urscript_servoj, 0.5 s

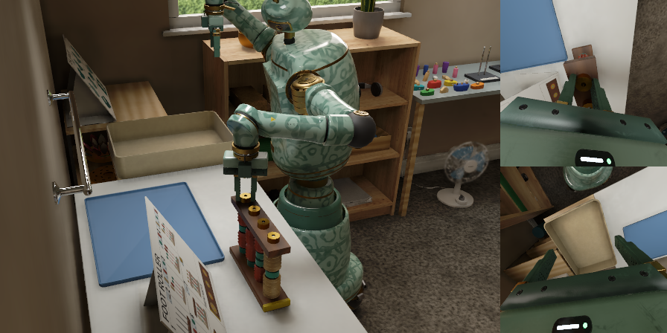R joints 142 31 -81 110 -94 129 -140, 351 -102 411, 1 0 -100, -1 100 0, 110. L joints 90 104 -70 109 136 -119 124, 340 549 201, 0 0 -100, -98 22 0, 28. Torso joints 235. Base. Camera 522 1743 933, -14 -87 -47, -99 16 1
servoj([2.4750, 0.5339, -1.4197, 1.9194, -1.6483, 2.2601, -2.4457]) # right
rq_move(0) # right
servoj([1.5737, 1.8132, -1.2217, 1.9071, 2.3700, -2.0780, 2.1643]) # left
rq_move(189) # left
set_torso([0.235])
set_base([0.000, 0.000, 0.0000])

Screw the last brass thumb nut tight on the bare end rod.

servoj([2.4753, 0.5332, -1.4201, 1.9183, -1.6487, 2.2606, -2.4465]) # right
servoj([1.7297, 1.8014, -1.3446, 1.9054, 2.3795, -2.1398, 1.1325]) # left
rq_move(255) # left
set_base([0.000, 0.000, -0.0003])
